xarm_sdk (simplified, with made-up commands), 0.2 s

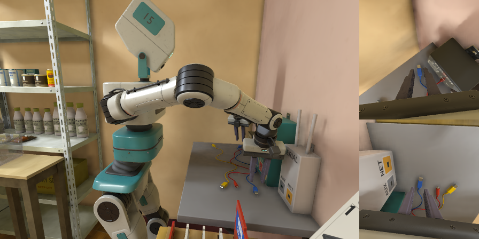R 553 -147 59, 3 28 -96, -99 12 0, 28. L 592 351 60, 19 32 -93, 86 -50 0, 28. Base. Camera 332 -804 416, -12 97 -20, 99 12 1
right.set_servo_cartesian([553.3, -146.7, 58.9, 179.9, 16.2, -97.1])
right.set_gripper_position(187)
left.set_servo_cartesian([591.8, 351.3, 60.0, 179.8, -21.9, 59.8])
left.set_gripper_position(188)
base.move(0.0, 0.0, 0.0)

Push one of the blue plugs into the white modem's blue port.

right.set_servo_cartesian([553.1, -146.6, 59.3, 179.9, 16.1, -96.9])
left.set_servo_cartesian([591.7, 351.3, 57.0, 179.8, -21.9, 59.8])
base.move(-0.2, 0.0, 0.0)
